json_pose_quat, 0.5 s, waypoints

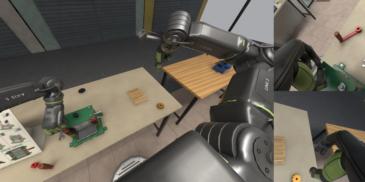R 414 -335 1156, 1 1 -100, 82 -57 1, 38, tips 15 21 124, 23 74 125, 6 73 125, -10 40 66, -21 39 59. L 424 209 965, 0 0 -100, 88 -47 0, 4, tips 18 -31 106, 19 -55 108, 7 -45 65, -10 -42 57, -22 -42 52. Base. Head -28 47. Camera 94 -38 1423, 60 -32 -73, -47 -88 0
{"right": {"position": [0.414, -0.335, 1.156], "rotation": [0.000, -0.887, -0.463, -0.006], "gripper": 0.038, "thumb": [0.015, 0.021, 0.124], "index": [0.023, 0.074, 0.125], "middle": [0.006, 0.073, 0.125], "ring": [-0.010, 0.040, 0.066], "little": [-0.021, 0.039, 0.059]}, "left": {"position": [0.424, 0.209, 0.965], "rotation": [0.001, -0.858, -0.513, -0.001], "gripper": 0.004, "thumb": [0.018, -0.031, 0.106], "index": [0.019, -0.055, 0.108], "middle": [0.007, -0.045, 0.065], "ring": [-0.010, -0.042, 0.057], "little": [-0.022, -0.042, 0.052]}, "base": [0.000, 0.000, 0.000], "head": [-0.488, 0.820]}

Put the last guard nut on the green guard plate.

{"right": {"position": [0.415, -0.336, 1.155], "middle": [0.006, 0.074, 0.125], "little": [-0.021, 0.040, 0.059]}, "left": {"position": [0.425, 0.209, 0.959], "rotation": [0.002, -0.909, -0.417, 0.000], "gripper": 0.000, "thumb": [0.017, -0.033, 0.105], "index": [0.020, -0.049, 0.105], "little": [-0.021, -0.041, 0.052]}}
